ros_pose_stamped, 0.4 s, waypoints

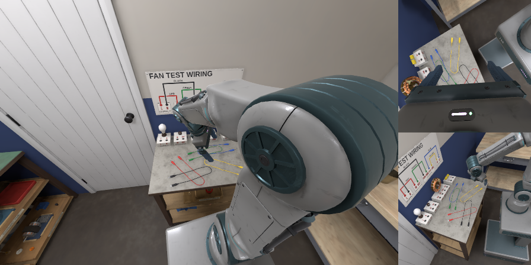R 362 -33 335, -5 -46 -89, -87 45 -18, 110. Base. Head -16 42. Camera 4 128 771, 72 -20 -67, -27 -96 0
pose: {position: {x: 0.3625, y: -0.0333, z: 0.3347}, orientation: {x: 0.487, y: -0.840, z: 0.192, w: 0.143}}
gripper: {position: 0.1100}
base: {forward: 0.0000, left: 0.0000, turn_left: 0.000}
head: {pan: -0.273, tilt: 0.733}

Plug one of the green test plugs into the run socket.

pose: {position: {x: 0.4226, y: -0.0047, z: 0.2787}, orientation: {x: 0.239, y: -0.962, z: 0.053, w: 0.120}}
base: {forward: 0.0002, left: 0.0000, turn_left: -0.001}
head: {pan: -0.274, tilt: 0.730}
